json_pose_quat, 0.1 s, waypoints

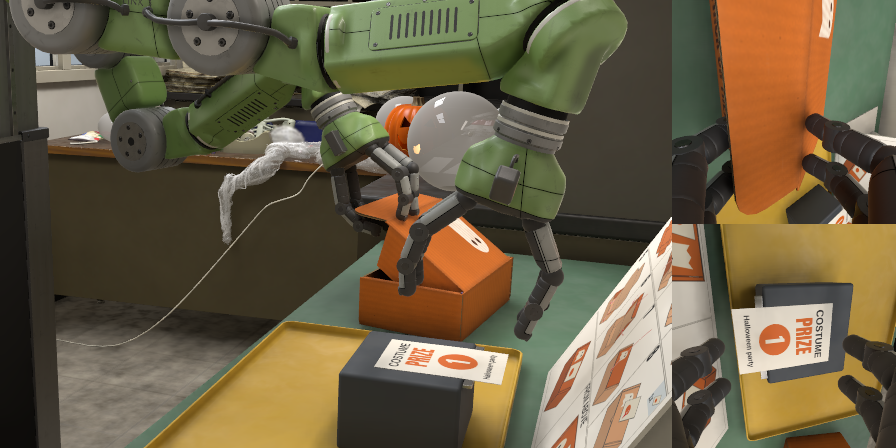R 615 -255 142, -26 1 -97, -97 3 26, 92, tips 18 -54 147, 18 54 147, -18 54 147, -18 -54 147. L 480 92 137, 54 -13 -83, 80 -20 56, 29, tips 19 24 146, 18 -22 146, -18 -22 146, -18 24 145. Base. Camera 669 -995 369, -23 95 -22, 97 24 3
{"right": {"position": [0.615, -0.255, 0.142], "rotation": [0.092, 0.690, -0.711, -0.093], "gripper": 0.092, "thumb": [0.018, -0.054, 0.147], "index": [0.018, 0.054, 0.147], "middle": [-0.018, 0.054, 0.147], "ring": [-0.018, -0.054, 0.147]}, "left": {"position": [0.480, 0.092, 0.137], "rotation": [0.229, 0.753, 0.590, 0.181], "gripper": 0.029, "thumb": [0.019, 0.024, 0.146], "index": [0.018, -0.022, 0.146], "middle": [-0.018, -0.022, 0.146], "ring": [-0.018, 0.024, 0.145]}, "base": [0.000, 0.000, 0.000]}

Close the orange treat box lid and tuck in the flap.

{"right": {"position": [0.614, -0.255, 0.142], "rotation": [0.089, 0.687, -0.715, -0.095], "gripper": 0.093, "middle": [-0.018, 0.053, 0.147]}, "left": {"position": [0.476, 0.093, 0.143], "rotation": [0.224, 0.755, 0.590, 0.177], "gripper": 0.054, "thumb": [0.019, 0.038, 0.146], "index": [0.018, -0.037, 0.146], "middle": [-0.018, -0.037, 0.146], "ring": [-0.018, 0.042, 0.146]}}
